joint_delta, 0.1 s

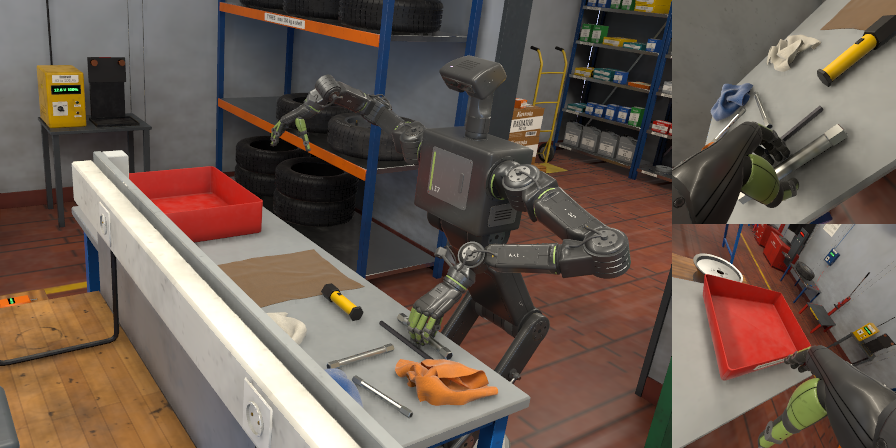R joints 66 105 -41 122 -105 94 -114, 324 -509 1135, 1 0 -100, 65 -76 1, 96, tips 15 -12 123, 21 106 124, 4 106 125, -13 107 122, -28 104 102. L joints 53 79 -83 136 27 -58 72, 363 269 864, 0 -1 -100, -100 5 0, 33, tips 15 -23 124, 21 -71 125, 4 -71 125, -12 -71 122, -28 -73 109. Torso joints 430. Base. Camera 1355 1311 1670, -52 -77 -36, -84 53 8

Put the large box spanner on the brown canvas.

R500500500500500500500500 L499499499499501500499492t500496500i500505500m500504500r500504500l500504500 B500500500
